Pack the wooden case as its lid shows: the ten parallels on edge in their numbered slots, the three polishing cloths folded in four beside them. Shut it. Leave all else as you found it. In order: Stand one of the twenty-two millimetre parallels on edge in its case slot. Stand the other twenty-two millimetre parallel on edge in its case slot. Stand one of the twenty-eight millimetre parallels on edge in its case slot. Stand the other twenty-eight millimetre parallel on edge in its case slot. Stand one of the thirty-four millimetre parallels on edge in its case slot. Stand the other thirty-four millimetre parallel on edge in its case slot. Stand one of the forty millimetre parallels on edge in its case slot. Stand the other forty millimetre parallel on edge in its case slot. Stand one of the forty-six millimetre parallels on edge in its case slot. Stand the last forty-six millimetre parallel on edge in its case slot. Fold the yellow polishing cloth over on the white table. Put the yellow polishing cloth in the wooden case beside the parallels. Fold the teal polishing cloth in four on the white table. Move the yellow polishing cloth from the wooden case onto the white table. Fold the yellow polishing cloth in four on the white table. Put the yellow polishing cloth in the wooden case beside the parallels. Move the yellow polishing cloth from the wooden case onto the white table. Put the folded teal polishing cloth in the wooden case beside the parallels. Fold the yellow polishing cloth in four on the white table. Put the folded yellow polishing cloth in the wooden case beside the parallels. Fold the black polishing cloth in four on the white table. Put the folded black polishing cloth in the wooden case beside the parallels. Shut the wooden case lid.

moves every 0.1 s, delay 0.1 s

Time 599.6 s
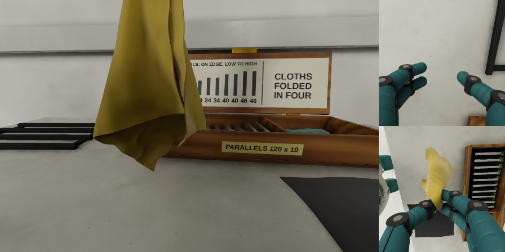C516 R496459304500600502509498600000t500491646i512502647m488502647e562416272 L406509309500600500509500600044t500531646i512470647m488470646e368442245 E505516

hold
hold
hold
hold
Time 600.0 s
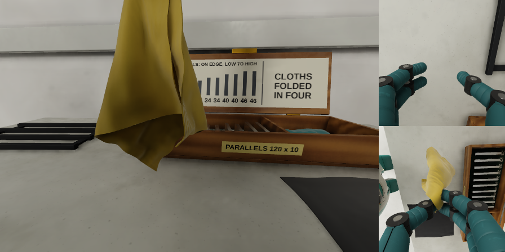C516 R496459304500600502509498600000t500491646i512502647m488502647e562416272 L406509309500600500509500600044t500531646i512470647m488470646e368442245 E505516

hold
hold
hold
hold
L501500500
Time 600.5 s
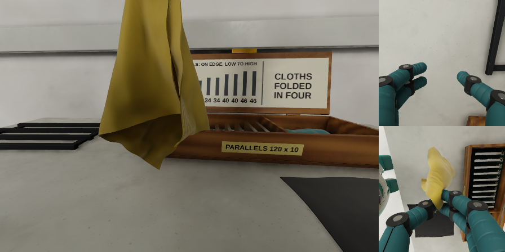C516 R496459304500600502509498600000t500491646i512502647m488502647e562416272 L406509309500600500509500600044t500531646i512470647m488470646e368442245 E505516

R500500500500502500500 L502499500500500499500
R501500500500505500500 L505498500500500498500
R501500499500508500500 L508497499500500496500m500499500
R501500499500510500500 L514496498499500494500
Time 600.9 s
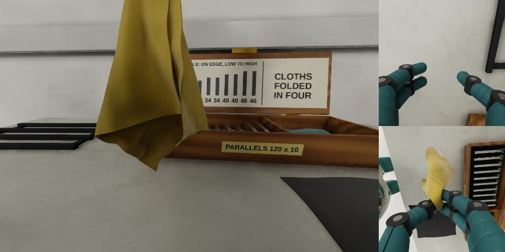C516 R496459304500600502514498599000t500491646i512502647m488502647e562415272 L408509309502600500509500600044t500531646i512470647m488470646e368442246 E505516

R501499499500512500500 L517495498499500492500
R502499499500513500500 L519494499499500492500
R502500499500514499500 L519494498499500491500t500501500i500499500m500499500
R502500499500514499500 L520494498500500491500
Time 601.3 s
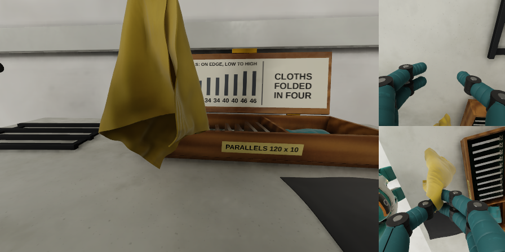C516 R497459304500600502532498595000t500491646i512502647m488501647e563414271 L416506308513599499509500600044t500531646i512470647m488470646e368442246 E505516

R501500499500513500500 L520494498500500491500
R501500499500513500500e500494495 L520494498499500491500t500501500i500499500
R501500499500513500500 L520494498499500491500t500501500i500499500m500499500
R501499499500513500500 L521493499499500490500
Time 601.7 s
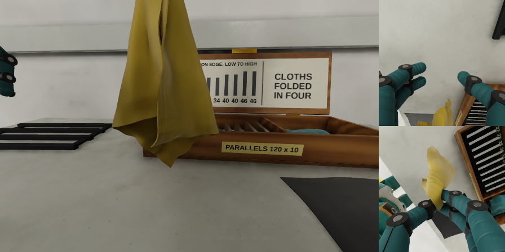C516 R497459303502600502551497586000t500491646i512502647m488501647e562413269 L425504307526596498509500600046t500532646i512469647m488469646e368442246 E505516

R502500500500513500500 L521494498499501490500t500501500i500499500
R502500500500513500500 L520494498499501491500
R501500499500514500500 L520494498499500491500t500501500i500499500m500499500
R501499499500514500500 L520494498500500491500
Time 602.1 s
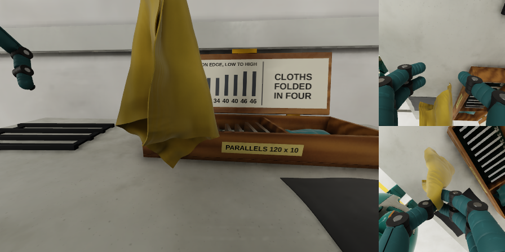C516 R498460303502600502567498574000t500491646i512502647m488501647e563412268 L434501306540592496509500600048t500533646i512468647m488468646e369441247 E505516

R502499499500513500500 L520494498500500491500t500501500i500499500
R502500499500513500500t500510496 L520495498499500491500
R501500499500513500500 L519496498499500491500
R501500499500513500500 L518497499499500490500
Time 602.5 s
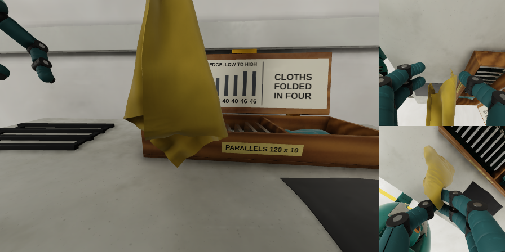C516 R499459303502600501581498559000t500491646i512502647m488501647e563410267 L443499305551586495509500600049t500534646i512468647m488468646e369441248 E505516

R502500499500514500500e499494494 L517499499499500490500
R502500499500513500500 L515501499500500490500
R501499499500513500500e502501500 L514503499500500489500
R501499499500513500500e502504504 L513505499499500489500e501500501
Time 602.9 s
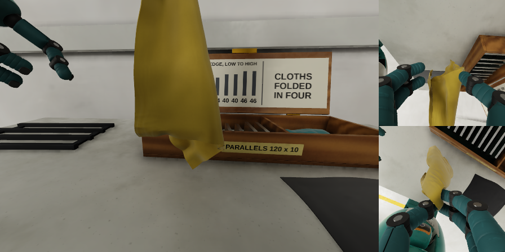C516 R499459302502600501591498541000t500491646i512502648m488501647e563408265 L451498304564577494509500600049t500534646i512468647m488468646e369442249 E505516

R502500500500513500500 L513506499499500490500
R502500499500513500500 L513505499499500490500
R501499499500513500500 L512506499499500489500
R501500499500514499500 L512506499500500489500
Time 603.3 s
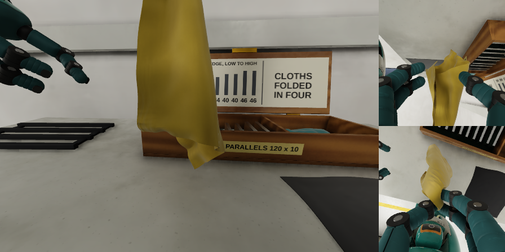C516 R500459302502600500598498522000t500491646i512502648m488500647e563409266 L457500303575566493509500600049t500534646i512468647m488468646e369442250 E505516

R501500499500513499500 L511506499500500491500
R501500499500511500500 L509505499499500493500
R501500500500509500500 L507503500499500494500
R501500500500506500500 L504501500
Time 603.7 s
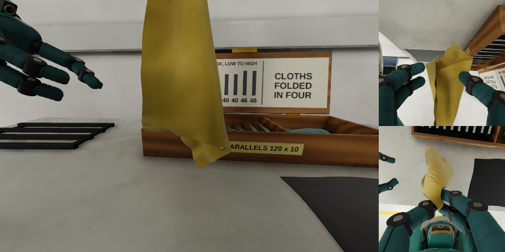C516 R501459301503600500600497504000t500491646i512502648m488500647e563408264 L462502303583555492509500600049t500534646i512468647m488468646e370444252 E505516

L502501500500500498500
hold
R500500500500500500500
hold
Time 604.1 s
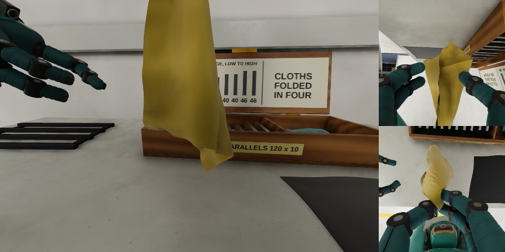C516 R501459301503600500600497500000t500491646i512502648m488500647e563407264 L462502303585553492509500600049t500534646i512468647m488468646e370445253 E505516

hold
hold
hold
L499500499
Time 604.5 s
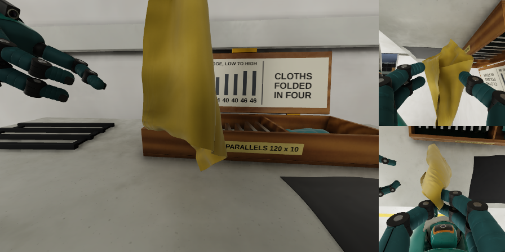C516 R501459301503600500600497500000t500491646i512502648m488500647e563407264 L462502303585553492509500600049t500534646i512468647m488468646e370445253 E505516

hold
hold
hold
hold
